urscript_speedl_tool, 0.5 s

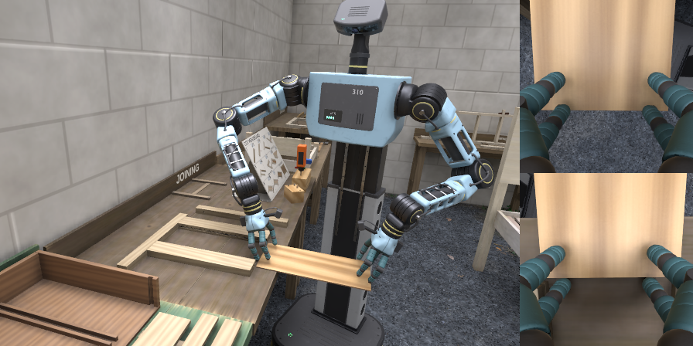R 44 574 976, 33 94 -9, -27 0 -96, 75, tips 19 -46 131, 19 46 131, -19 46 131, -19 -46 131. L 345 572 891, -36 93 10, 27 0 96, 76, tips 19 46 131, 19 -46 131, -19 -46 132, -19 46 131. Base. Camera 1376, 1 31 95, 100 -4 0

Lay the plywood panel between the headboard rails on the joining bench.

speedl(in_tool([-0.008, -0.004, -0.005, 0.01, 0.00, -0.03]), a=5) # right
rq_move(83) # right
set_thumb([0.000, 0.000, 0.000]) # right
set_index([0.000, 0.000, 0.000]) # right
set_middle([0.000, 0.000, 0.000]) # right
set_ring([0.000, -0.004, 0.000]) # right
speedl(in_tool([0.011, 0.012, 0.000, 0.01, 0.00, -0.03]), a=5) # left
rq_move(82) # left
set_thumb([0.000, 0.000, 0.000]) # left
set_index([0.000, 0.000, 0.000]) # left
set_middle([0.000, 0.000, 0.000]) # left
set_ring([0.000, 0.000, 0.000]) # left
set_base([0.000, 0.000, 0.000])
